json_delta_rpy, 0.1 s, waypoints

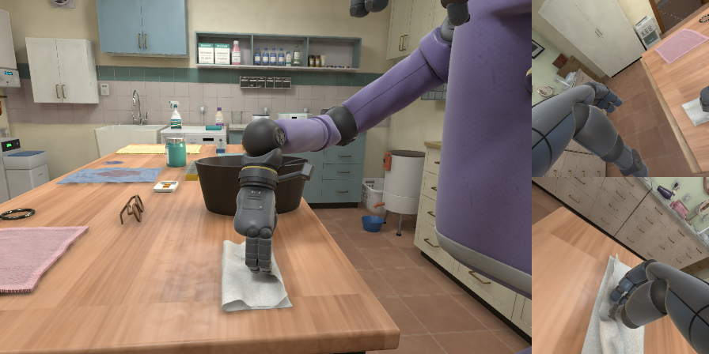R 457 -264 21, -6 -11 -99, 54 83 -12, 5, tips 16 30 106, 26 51 107, 7 51 107. L 411 -50 355, 0 0 -100, -100 0 0, 83, tips 17 11 104, 26 -92 107, 7 -92 107. Camera 647 181 274, -39 -89 -23, -92 40 2

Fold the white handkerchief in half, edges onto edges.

{"right": {"position": {"x": -0.7, "y": -0.9, "z": -2.5}, "thumb": {"thumb_x": 0.0, "thumb_y": -0.5, "thumb_z": -0.2}, "index": {"index_x": 0.0, "index_y": 0.2, "index_z": -0.1}, "middle": {"middle_x": 0.0, "middle_y": 0.2, "middle_z": -0.1}}, "left": {"position": {"x": 0.2, "y": 0.0, "z": 0.2}, "rotation": {"roll": -0.1, "pitch": -0.1, "yaw": 0.0}}}
